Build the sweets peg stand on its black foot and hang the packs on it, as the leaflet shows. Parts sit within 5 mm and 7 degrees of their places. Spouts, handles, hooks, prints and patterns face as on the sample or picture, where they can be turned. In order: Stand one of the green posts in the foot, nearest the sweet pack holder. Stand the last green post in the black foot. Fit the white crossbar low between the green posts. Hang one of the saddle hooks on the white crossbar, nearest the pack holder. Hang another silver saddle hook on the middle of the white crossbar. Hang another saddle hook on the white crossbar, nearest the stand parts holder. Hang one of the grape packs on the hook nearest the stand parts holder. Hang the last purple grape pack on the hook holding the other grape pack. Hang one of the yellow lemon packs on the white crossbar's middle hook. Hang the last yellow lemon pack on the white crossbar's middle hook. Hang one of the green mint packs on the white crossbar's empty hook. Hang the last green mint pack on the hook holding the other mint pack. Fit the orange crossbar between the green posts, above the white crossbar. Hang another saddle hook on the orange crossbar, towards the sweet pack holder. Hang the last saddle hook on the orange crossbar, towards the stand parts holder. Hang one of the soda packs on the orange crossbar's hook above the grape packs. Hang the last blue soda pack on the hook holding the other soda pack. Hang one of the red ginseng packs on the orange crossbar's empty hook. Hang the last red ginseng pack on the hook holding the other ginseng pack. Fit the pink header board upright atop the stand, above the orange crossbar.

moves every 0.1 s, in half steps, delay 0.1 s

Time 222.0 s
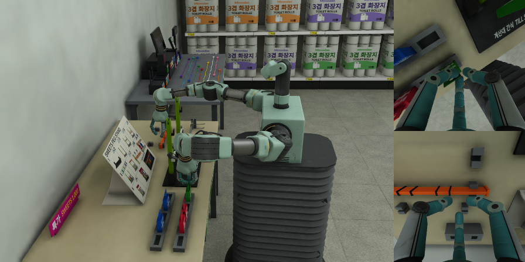C526 R440746746490599501442495419032t500476647i520512647m479512646e516679739 L484739608502596527509472596007t500516647i508495647m492496647e505655531

Li495502498m504501498
Li494501498m505500498
Li494501497m504499498
L503492499
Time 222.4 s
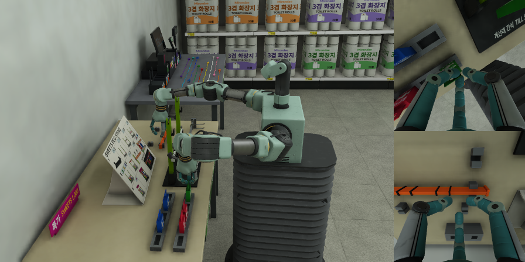C526 R440746746490599501442495419032t500476647i520512647m479512646e516679739 L484739608502596527509472596005t500516647i508497647m493497647e505655531

L503480499
L503464502
L505448503
L514448515
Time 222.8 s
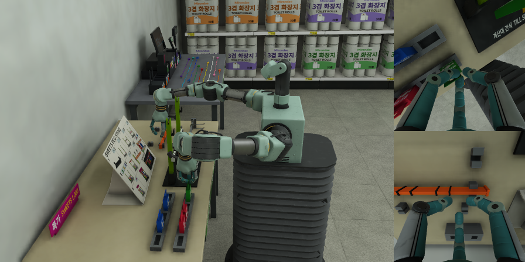C526 R440746746490599501442495419032t500476647i520512647m479512646e516679739 L484736609502596528509472596005t500516647i507497647m492496647e506653530

L530460531498500499500
L547474559496500500500e478464559
L558482584494500499500
L559482606493500500500
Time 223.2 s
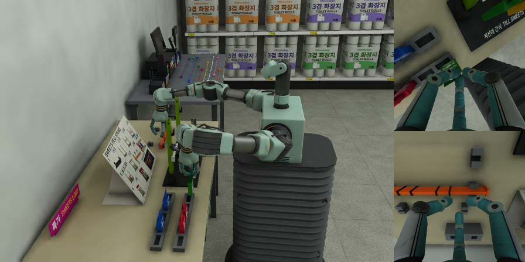C526 R440746746490599501442495419032t500476647i520512647m479512646e516679739 L488730613503596527509473596005t500516647i507497647m492496647e505649533

L550482621493500500500
L534484628493500500500
L514484633495500501500
L496486627495500501500
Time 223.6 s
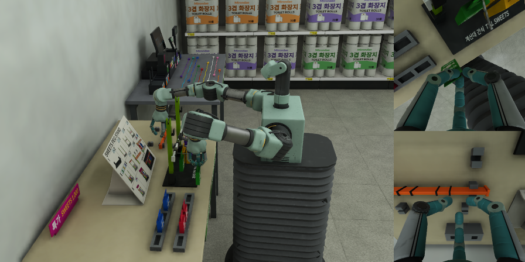C526 R440746746490599501442495419032t500476647i520512647m479512646e516679739 L496727634502598522509478597005t500516647i507497647m492496647e497642560

L481488616
L477492593497500501500
L479494564497500501500e493504572
L486496536e497502545
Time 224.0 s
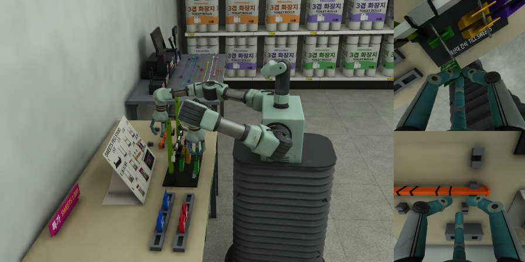C526 R440746746490599501442495419032t500476647i520512647m479512646e516679739 L493726653502598519509481598005t500516647i507497647m492496647e494642578

L494496515
hold
hold
hold
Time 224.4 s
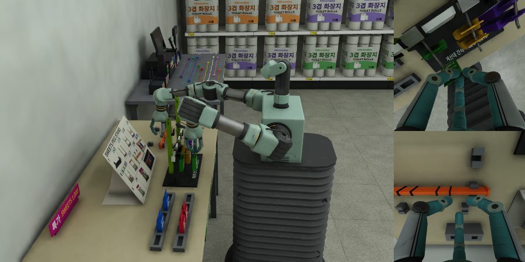C526 R440746746490599501442495419032t500476647i520512647m479512646e516679739 L491726657502598518509482598005t500516647i507497647m492496647e494641580

hold
hold
L502498497
hold
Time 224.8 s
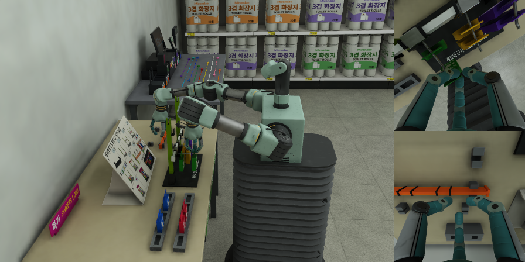C526 R440746746490599501442495419032t500476647i520512647m479512646e516679739 L491726657502598518509482598005t500516647i507497647m492496647e494641580

hold
L496498495504498498500
L489498496506498497500
L481500496509496496500
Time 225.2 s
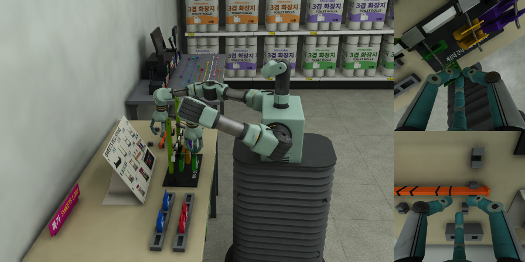C526 R440746746490599501442495419032t500476647i520512647m479512646e516679739 L491726656502598519509481598005t500516647i507497647m492496647e493642579

L479500497
L478502499504498498500
L479502500
L484506500
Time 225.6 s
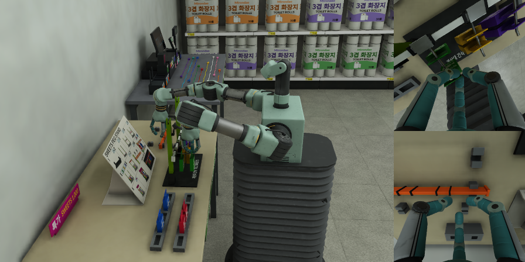C526 R440746746490599501442495419032t500476647i520512647m479512646e516679739 L487726656504597522507477597005t500516647i507497647m492496647e492645577

L489508498
L494506499502500501500
hold
hold
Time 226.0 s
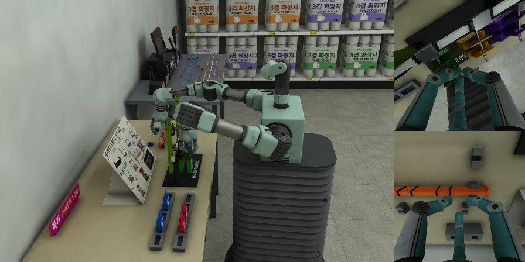C526 R440746746490599501442495419032t500476647i520512647m479512646e516679739 L485727657504597523507477597005t500516647i507497646m492496647e492646577

Li501498500m501500499
Lm502499499
Li501497500m503499499
Li500499500m502500500
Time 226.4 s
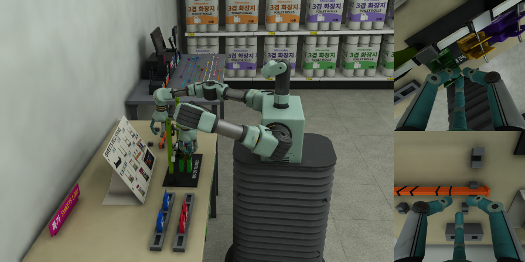C526 R440746746490599501442495419032t500476647i520512647m479512646e516679739 L485727657504597523507477597006t500516647i508496646m492496647e492646577

Li499500500m500501500
Lt500502500i501500500m498500500
Lt500503500i502498500m497499500
L503494499t500502500m497498500
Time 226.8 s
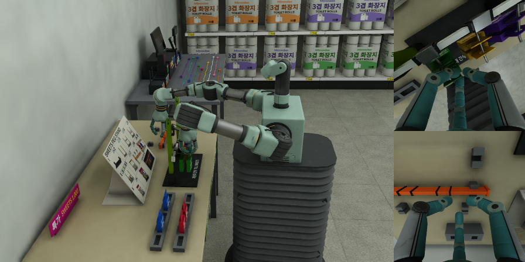C526 R440746746490599501442495419032t500476647i520512647m479512646e516679739 L485727657504597523507477597007t500517647i508497646m491496647e492646577

L503484502499500502500t500499500
L507476504496506507500t500498500i503497501
L510470503491512516500m499499500
L512472500488520525500t500499500i504497501m497497500
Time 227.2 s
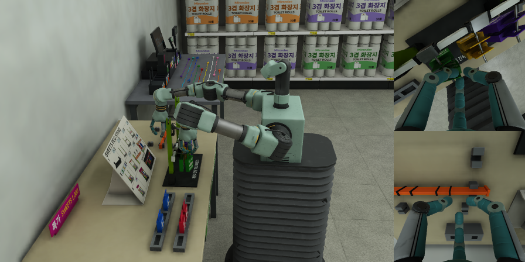C526 R440746746490599501442495419032t500476647i520512647m479512646e516679739 L485726657503597522508478597011t500517647i510495646m489495647e492645578

L512480495485522530500i503498500
L509488492483524534500
L510494487483524534500m499499500
L508496486482526536500i501499500
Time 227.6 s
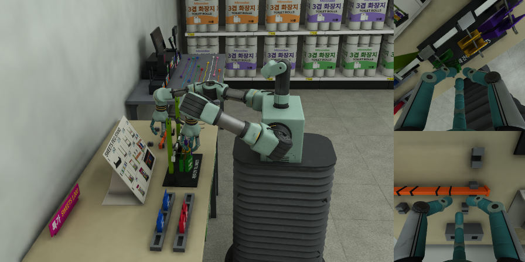C526 R440746746490599501442495419032t500476647i520512647m479512646e516679739 L486723656488598513524490597016t500516647i513493646m486492647e498635585

L508498486483526534500
L510500487483526534500
L510504487483526534500
L509506489484526535500
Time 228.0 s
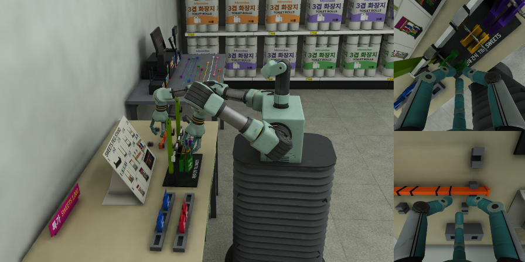C526 R440746746490599501442495419032t500476647i520512647m479512646e516679739 L487723654470595506538506592016t500516647i514492646m486492647e503628592

L509508489484524532500
L505510491487520527500
L500516493492512518500
L490516497496506511500e504506525
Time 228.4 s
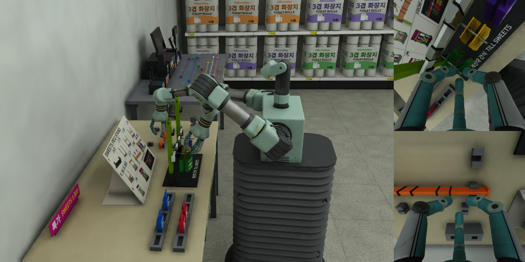C526 R440746746490599501442495419032t500476647i520512647m479512646e516679739 L487724653455589503548522585016t500516647i514492646m486492647e507625600

L485512498
L482504499
hold
hold
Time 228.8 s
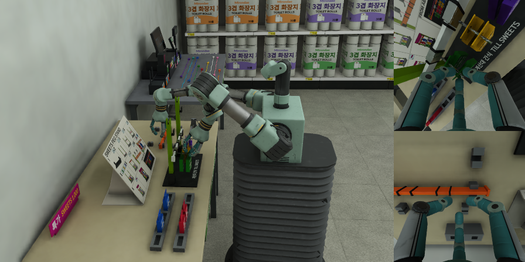C526 R440746746490599501442495419032t500476647i520512647m479512646e516679739 L485726653452587503549524584016t500516647i514492646m486492647e507626601

hold
hold
hold
hold
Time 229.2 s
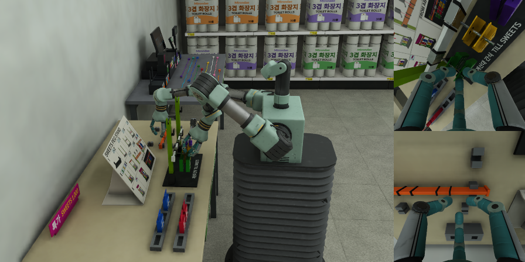C526 R440746746490599501442495419032t500476647i520512647m479512646e516679739 L484726653452588503549524584016t500516647i514492646m486492647e507626601

hold
hold
L497496498
L489494498500502500500
